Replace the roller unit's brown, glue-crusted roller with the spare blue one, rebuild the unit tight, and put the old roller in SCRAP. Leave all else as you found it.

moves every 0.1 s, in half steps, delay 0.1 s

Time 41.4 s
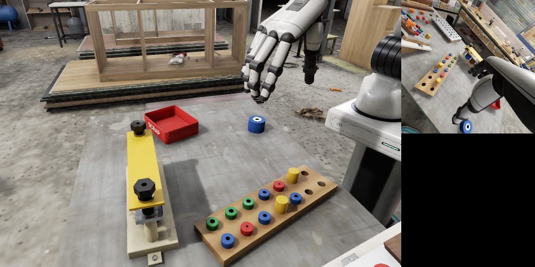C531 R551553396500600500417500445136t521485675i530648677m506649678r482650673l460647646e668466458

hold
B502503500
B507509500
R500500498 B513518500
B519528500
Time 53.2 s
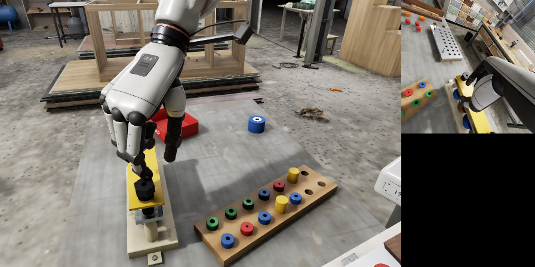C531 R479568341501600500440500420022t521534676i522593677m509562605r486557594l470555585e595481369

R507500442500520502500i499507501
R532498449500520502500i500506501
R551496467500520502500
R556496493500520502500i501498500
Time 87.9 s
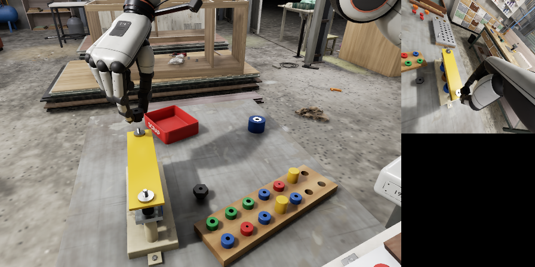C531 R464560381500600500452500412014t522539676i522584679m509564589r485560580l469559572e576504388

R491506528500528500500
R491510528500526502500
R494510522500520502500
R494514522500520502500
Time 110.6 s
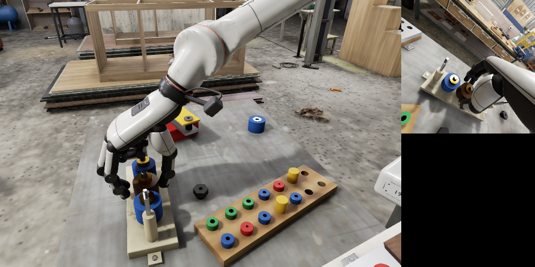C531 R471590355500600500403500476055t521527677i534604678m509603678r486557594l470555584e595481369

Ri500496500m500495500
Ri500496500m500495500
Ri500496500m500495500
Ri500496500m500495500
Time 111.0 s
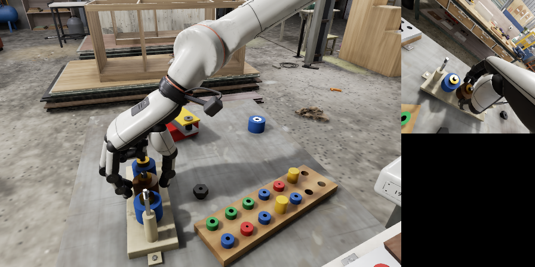C531 R471590355500600500403500476052t521525677i534599678m509597678r486557594l470555584e595481369

Ri500496500m500495500
Ri500496500m500495500
Ri500496500m501500500
Ri500496500m500501500
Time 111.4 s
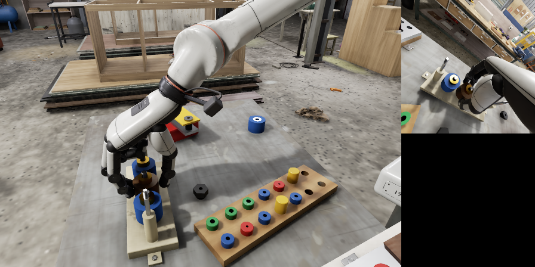C531 R470590355500600500403500476047t521524677i534594678m509592678r486557594l470555584e595481369

R504498501i500496500
Rt500504500i499500500m500498499
Rt501510499i499497499m500495498r500500498l500500499
Rt501517498i499494498m500492497r500500496l500500496
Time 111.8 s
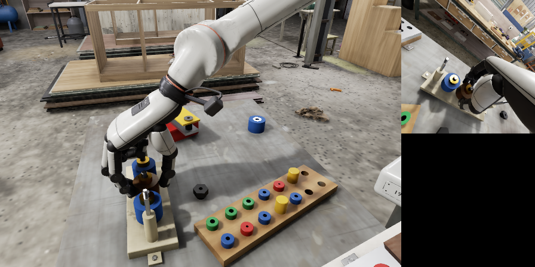C531 R471590355500600500403500476045t521527677i533592678m509593678r486557593l470555584e595481369

R502496500t501520497i499491498m500490497r500500496l501501496
R502486500r500500496l501501496
R502474500t501520496i499489497m499489496r500500496l501501496
R502462500r500500496
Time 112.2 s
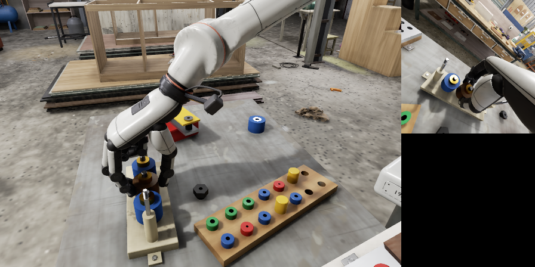C531 R471588355500600500403500476042t521528677i534592678m509592678r486557588l470556579e596480369

R502454500m499489496r500501496l500501497
R502444500r500501496l500501497
R502438502
R502448502r499501496l500501497
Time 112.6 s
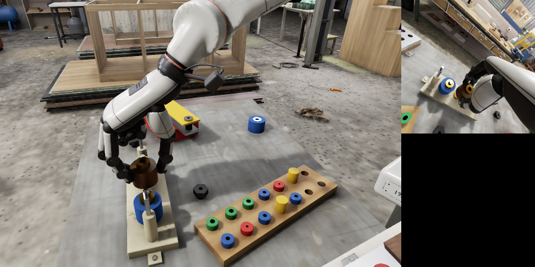C531 R471577355499600500403500476042t521528677i534591678m509592678r487558583l470558575e600478369

R502464500
R502482500
Rr500502499l500501499
hold
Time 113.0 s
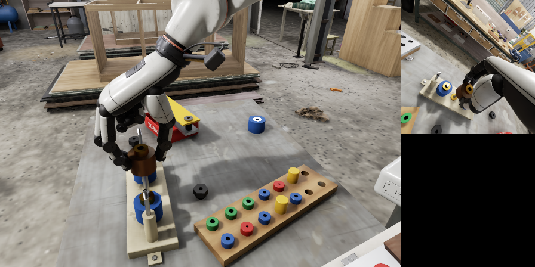C531 R471573355500600500403500476042t521528677i534591678m509592678r486559580l469559573e601477369

hold
R507486507r499502499
R515480515
R529488533
R540504549500498498500
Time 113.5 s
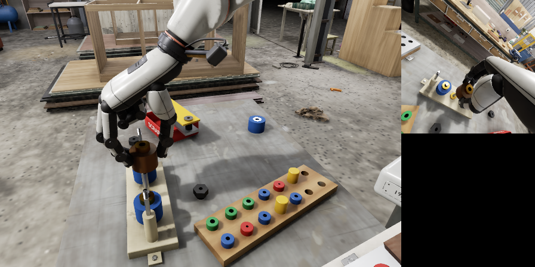C531 R473570357499600500403499476042t521528677i534591678m509592678r485561580l469559572e604475370

R546516554500496498500
R545518552
R537514540500498500500
R524510526
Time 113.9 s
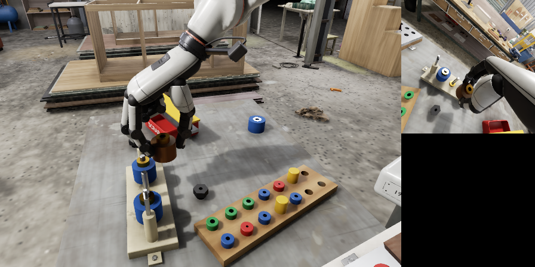C531 R482574369500600500403500475042t521528677i534591678m509592678r485561580l469559572e610472373

R521518524
R526530529500498498500
R535544542
R543556551500498500500
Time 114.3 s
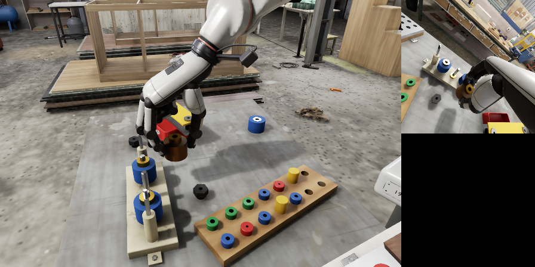C531 R487580375500600500404500473042t521528677i534591678m509592678r485561580l469559572e611472375

R545562550502498500500
R540558545502498500500
R524546528
R513534512
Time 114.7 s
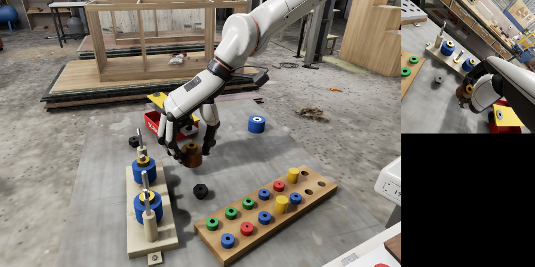C531 R495593385500600500404500472042t521528677i534591678m509592678r485561580l469559572e610473379

R505518503
R502508500
R502504500
R502502500
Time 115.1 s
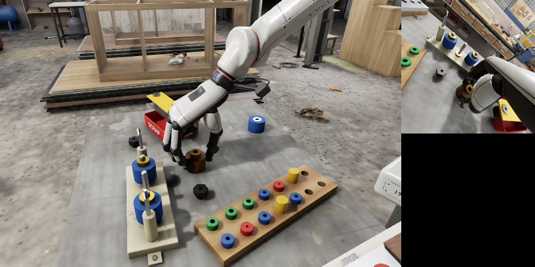C531 R496598386500600500404500472042t521528677i534591678m509592678r485561580l469559572e608474379

hold
R502500500
hold
hold
R502498500
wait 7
Rt501514498i499493499m500493498
Rt500504500i500498500m500498500
Rt500499500i500501500m500501500r501500500l499500500
Rt500499500m500501500
Rt500499499i500502499m500502499
Rt500498500i500502500m500502500r499500500l501500500
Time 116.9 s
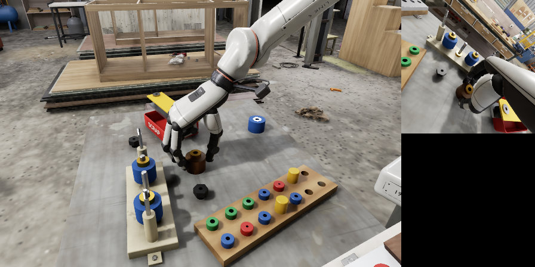C531 R496598386500600500404500472047t521526676i534593678m509594678r486561580l467559572e608474379

Rt500495500i500509500m500509500r499499502l501500502
Rt500491500i500516500m500516500r499499505l502496504
Rt500491500i500517500m500517500r500498505l501498504
Rt500495500r500498509l501498507
Rt501500500
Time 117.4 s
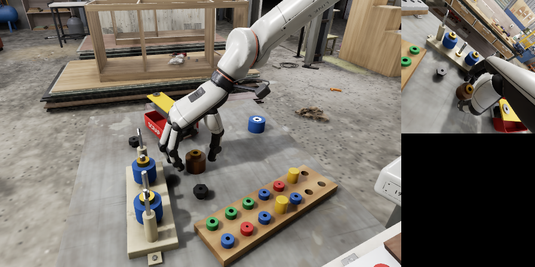C531 R496598386500600500404500472072t521517677i534610678m509611678r486559585l469557576e608474379

Rt501503500r500499507l501500504
R502494500t500503500r500500503l501500502
R502476500t500502500r500500503l501500502
R502458500r500500502l500500502
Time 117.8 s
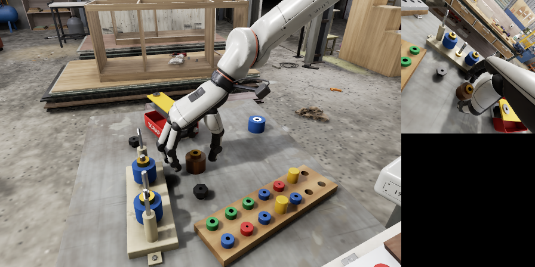C531 R496597386500600500404500472073t521519677i534613678m509613678r486558592l469556582e609473379

R502446502l500500502
R505446503l501499501
R512462510498502500500l501499501
R522480518498504500500
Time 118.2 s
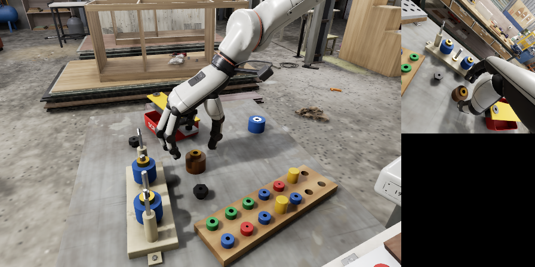C531 R496586387499600500404499472072t521519676i534613678m509613678r486558594l470556584e615470378

R538484535500508498500
R551478553500512498500
R561474561500514500500
R561476559500514500500
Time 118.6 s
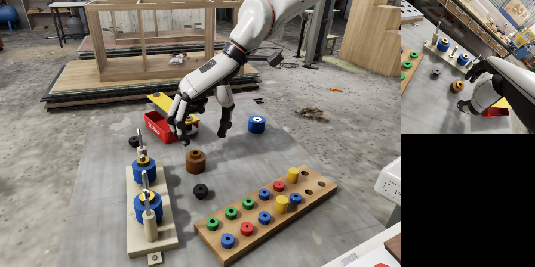C531 R505582396499600499402499479072t521519676i534613678m509613678r486557594l470555584e624467378

R548484543502510498500
R533496530502508498500
R530502529502508498500
R538506537502508498500
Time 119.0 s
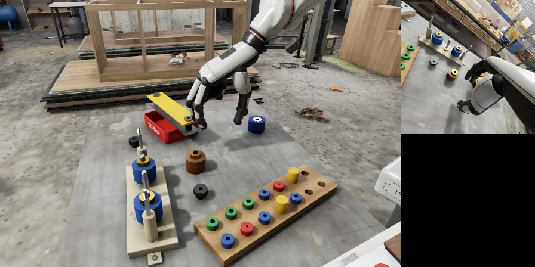C531 R514579405499600500401499487072t521519676i534613678m509613678r486557594l470555584e631466377

R556512554502512498500
R569516568500516498500
R574516575500518500500
R574516575502518500500
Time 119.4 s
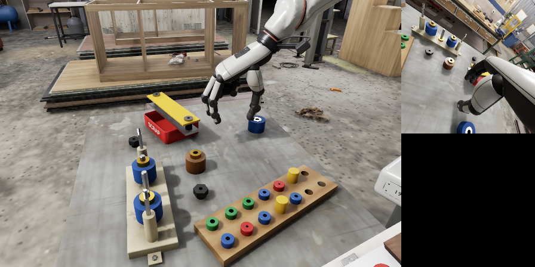C531 R527582418499600499400499497072t521519676i534613678m509613678r486557594l470555584e636465377

R571516571502518498500
R566516566502516498500
R548512547502512498500
R530506529502508498500
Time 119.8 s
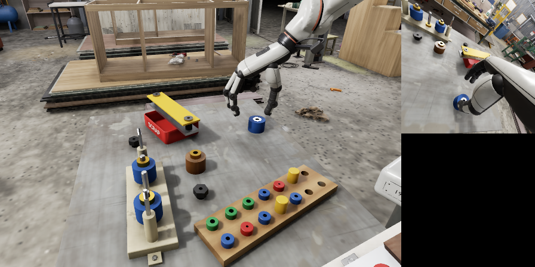C531 R542586433499600499401499510072t521519676i534613678m509613678r486557594l470555584e639464377

R513504514
hold
hold
hold
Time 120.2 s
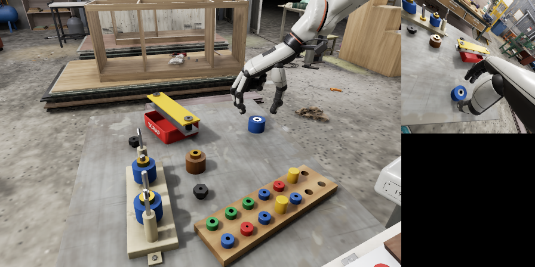C531 R544586436500600500401500512072t521519676i534613678m509613678r486557594l470555584e639464377

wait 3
R500500498
hold
hold
R500500498
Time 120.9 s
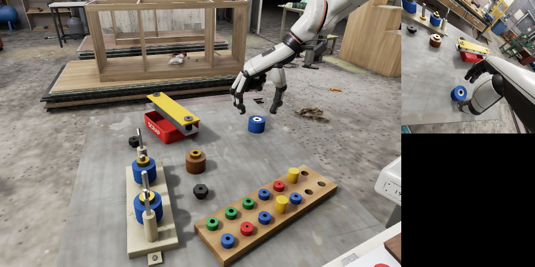C531 R544586436500600500401500512072t521519676i534613678m509613678r486557594l470555584e639464377

R500514498
R500528498
R499538496
R499542496
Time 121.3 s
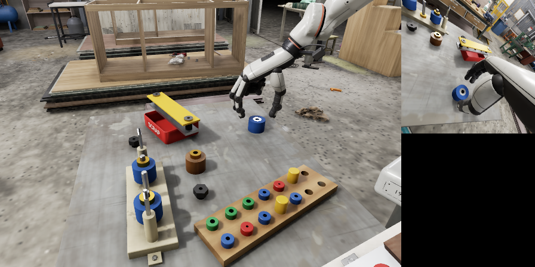C531 R544592436500600500401500512072t521519676i534613678m509613678r486557594l470555584e637465380

R500536498
R500524498
R500510498
hold
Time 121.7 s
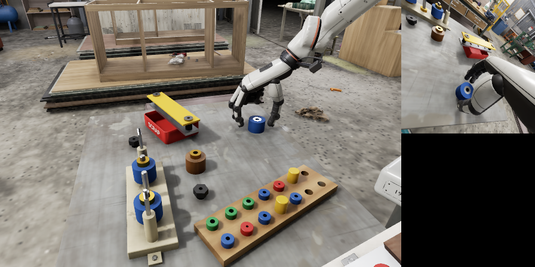C531 R544598436500600500401500512072t521519676i534613678m509613678r486557594l470555584e634466383

hold
Rt500503500i499497500m500497500
Rt500505500i499495500m500495500
Rt500505500i500495500m500495500
Rt500504500i500495500m500495500
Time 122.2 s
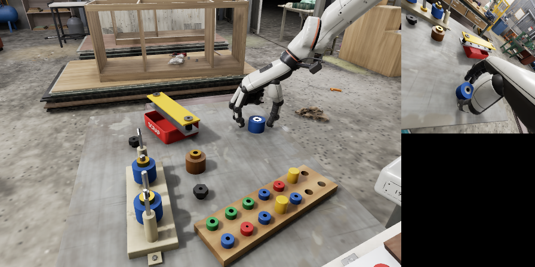C531 R544598436500600500401500512064t522523677i533608678m509609678r486557594l470555584e634466383

Rt500504500i500495500m500495500
Rt500504500i500495500m500495500
Rt500504500i500495500m500495500
Rt500504500i500495500m500495500
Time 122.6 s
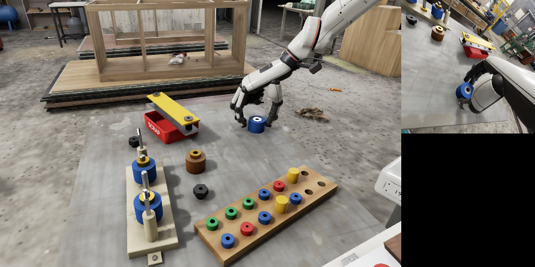C531 R544598436500600500401500512053t522528677i534602678m509603678r486557594l470555584e634466383

Rt500504500i500495500m500495500
Rt500499500i500495500m500495500
Ri500495500m500495500
Ri500495500m500495500
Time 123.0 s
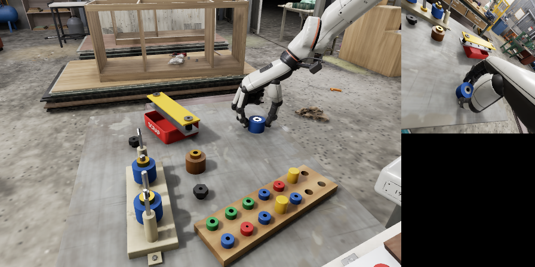C531 R544598436500600500401500512047t522528677i534596678m509596678r486557594l470555584e634466383

Ri500495500m500495500
Rt500505499i500499499m500498499
Rt500513498i499497499m500496498r500500497l500501498
Rt501520497i499494498m500494497r500500496l501501496
Rt501520497i499491498m500492497r500500496
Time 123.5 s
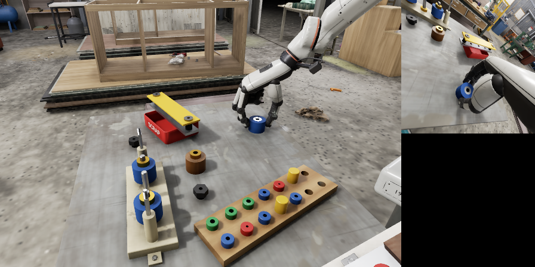C531 R544598436500600500401500512044t521529676i533594678m509594678r486557593l470556583e634466383

R500492500t501519497i499490498m500490497r500500496l501501496
R500486500r500500496l501501497
R500476498t501519496r500500496l501501497
R502472498r500501496l500501497
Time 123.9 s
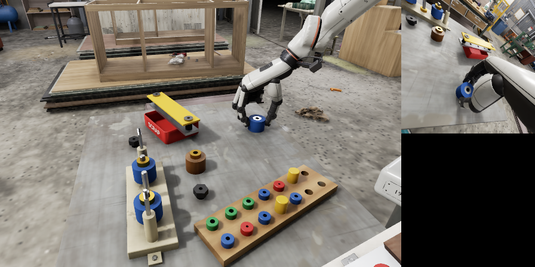C531 R544596436500600500401500512042t521530677i534593678m509594678r486557588l470557578e635465381

R502478500
R500490500t502519496r500501496l500501497
hold
Rr500501496l500501497
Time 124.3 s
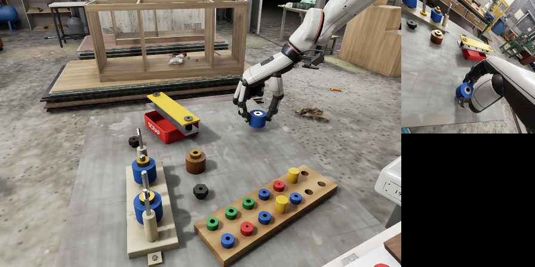C531 R544593436500600500401500512042t521530677i534594678m509594678r486558583l470558575e636465380

R500496498
R494482491
R486468480500498500500r499502499
R465462460500494500500
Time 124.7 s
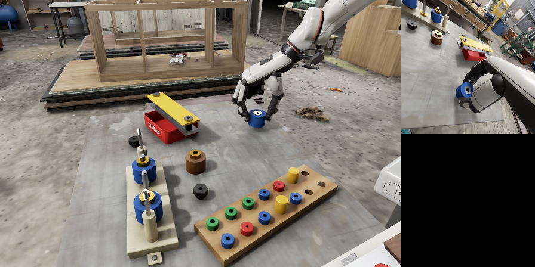C531 R543590434500600500401500512042t521530677i534594678m509594678r486559580l469559573e638465378

R447464441500492500500
R434470426500492500500
R429474420500490500500
R427480419500488500500
